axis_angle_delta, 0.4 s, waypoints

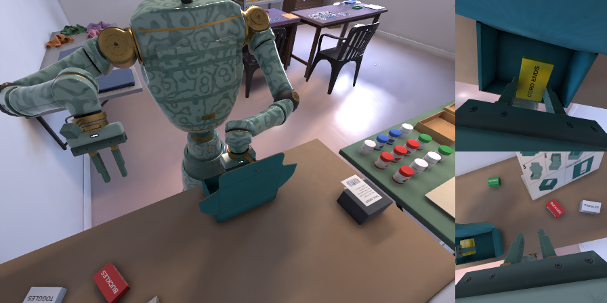R 417 -339 313, 49 0 -87, 0 -100 -1, 30. L 419 5 115, -1 1 -100, 1 -100 -1, 48. Base. Camera 825 -201 723, -64 26 -72, 41 91 -2

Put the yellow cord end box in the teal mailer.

right position: 0.0 0.0 0.0
left position: 2.4 0.1 -4.1; rotation: 0.17 -0.40 -0.90 0.5; gripper: 3.2
